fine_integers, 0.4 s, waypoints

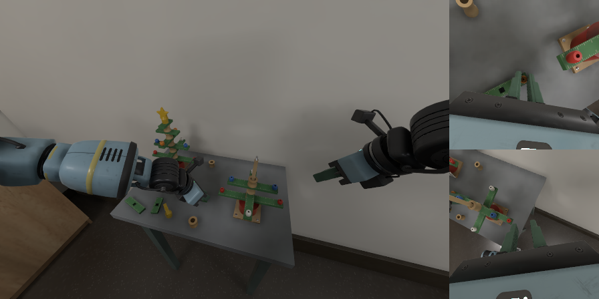R 464 -254 1015, 46 20 -87, 39 -92 0, 26. L 537 71 826, 30 -40 -87, -80 -60 0, 13. Base. Head 0 38. Camera 209 0 1299, 79 0 -62, 0 -100 0
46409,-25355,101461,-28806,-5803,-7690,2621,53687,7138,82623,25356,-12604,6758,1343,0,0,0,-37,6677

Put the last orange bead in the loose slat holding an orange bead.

46409,-25359,101458,-28804,-5796,-7689,2621,53686,7140,82640,25361,-12606,6757,2643,0,0,0,-35,6677
